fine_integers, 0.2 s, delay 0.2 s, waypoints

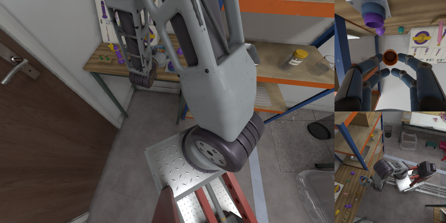R 796 -51 949, 73 -66 -21, 67 74 0, 28, tips 18 -22 147, 18 23 147, -18 9 142, -18 -9 142. Base. Head -25 62. Camera 287 163 1313, 42 -20 -88, -42 -91 0
79607,-5084,94905,6474,16910,-5286,2834,1841,-2178,14671,1842,2255,14655,-1842,881,14241,-1842,-856,14242,0,0,0,-4374,10826

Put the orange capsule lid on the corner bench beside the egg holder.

79611,-5082,94917,6474,16910,-5285,1385,1841,-1145,14358,1842,739,14205,-1842,955,14197,-1842,-930,14199,6232,-4103,734,-4368,10824
